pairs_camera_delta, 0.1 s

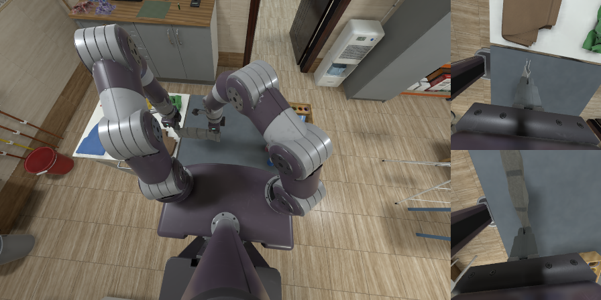R -47 -99 776, 0 36 93, 8 -93 36, 2. L -253 -119 782, 0 36 93, 10 -93 36, 2. Base. Camera 1712, 0 -36 -93

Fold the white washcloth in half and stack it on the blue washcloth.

R: position x=+0 y=-1 z=-1 grip=-1 | L: position x=+0 y=-1 z=-1 grip=-1 | base forward=+0 left=+0 turn_left=+0.0
